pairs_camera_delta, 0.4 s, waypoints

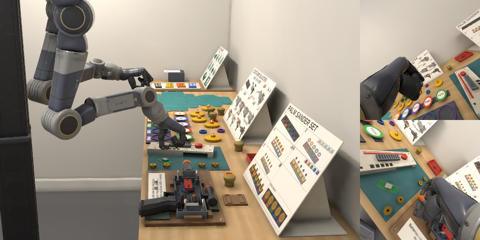R -27 106 1623, -1 96 27, 90 -11 42, 11, tips 17 28 106, 17 65 108, 6 43 74, -10 40 66, -21 39 60. L -125 -126 1896, 63 74 23, -77 62 15, 0, tips 21 -44 80, 17 -47 124, 6 -44 74, -10 -40 66, -22 -39 59. Base. Camera 614, 1 -96 -27

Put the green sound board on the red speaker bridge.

R: position x=-23 y=+3 z=+90 rotation rx=+0.3 ry=-9.4 rz=-2.6 grip=+1 thumb thumb_x=+0 thumb_y=+0 thumb_z=+0 index index_x=-1 index_y=+1 index_z=+0 middle middle_x=+0 middle_y=+0 middle_z=+0 ring ring_x=+0 ring_y=+0 ring_z=+0 little little_x=+0 little_y=+0 little_z=+0 | L: position x=+0 y=+0 z=+0 thumb thumb_x=+0 thumb_y=+0 thumb_z=+1 index index_x=-1 index_y=-1 index_z=+1 middle middle_x=+0 middle_y=+0 middle_z=+0 ring ring_x=+0 ring_y=+0 ring_z=+0 little little_x=+0 little_y=+0 little_z=+0 | base forward=+0 left=+0 turn_left=+0.0
